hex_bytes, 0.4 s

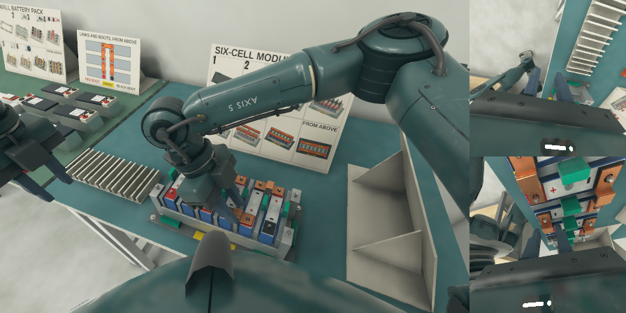R -1 367 202, 46 87 -18, 37 0 93, 29. L -324 312 216, 1 100 0, 35 0 94, 29. Base. Head -5 47. Camera 491, 0 73 68, 100 0 0

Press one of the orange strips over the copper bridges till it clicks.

6E282D63F97990EAF5BB7800800800800800800BB9800800800800800
